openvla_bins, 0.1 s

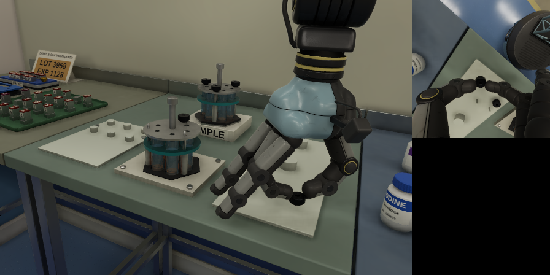R 134 85 464, -4 92 38, -98 3 -18, 16, tips 0 -22 158, 30 115 165, 0 17 160, -30 112 168. Camera 295, 4 -93 -37

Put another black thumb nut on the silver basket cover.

121 122 131 128 117 124 1 128 129 127 128 126 129 128 127 128 128 127 129
